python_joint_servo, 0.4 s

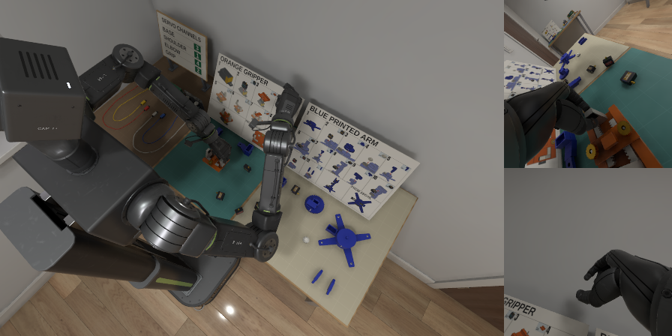R joints 19 27 -11 120 31 -38 31, 583 -146 391, 63 56 -54, 68 -7 73, 11, tips 13 23 104, 13 56 105, 6 36 62, -9 33 56, -18 34 49. L joints 79 25 -123 102 75 -20 -8, 381 -14 84, 0 0 -100, 0 100 0, 0, tips 13 -29 104, 13 -47 105, 5 -37 55, -8 -35 49, -18 -35 44. Torso joints 843. Base. Camera 80 -445 1049, 32 29 -90, 61 -79 -4
right.servo_j([0.326, 0.479, -0.189, 2.088, 0.542, -0.659, 0.544])
right.gripper.move(0.011)
right.move_thumb(0.013, 0.023, 0.104)
right.move_index(0.013, 0.056, 0.105)
right.move_middle(0.006, 0.036, 0.062)
right.move_ring(-0.009, 0.033, 0.056)
right.move_little(-0.018, 0.034, 0.049)
left.servo_j([1.375, 0.440, -2.141, 1.786, 1.307, -0.348, -0.146])
left.gripper.move(0.000)
left.move_thumb(0.013, -0.029, 0.104)
left.move_index(0.013, -0.047, 0.105)
left.move_middle(0.005, -0.037, 0.055)
left.move_ring(-0.008, -0.035, 0.049)
left.move_little(-0.018, -0.035, 0.044)
torso.move(0.843)
base.move(0.000, 0.000, 0.000)

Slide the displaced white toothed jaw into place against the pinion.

right.servo_j([0.325, 0.479, -0.189, 2.088, 0.541, -0.657, 0.543])
right.move_middle(0.005, 0.036, 0.061)
right.move_ring(-0.009, 0.034, 0.055)
left.servo_j([1.378, 0.444, -2.143, 1.788, 1.313, -0.347, -0.152])
left.move_thumb(0.014, -0.035, 0.102)
left.move_index(0.014, -0.041, 0.103)
left.move_ring(-0.008, -0.036, 0.048)
left.move_little(-0.017, -0.034, 0.045)
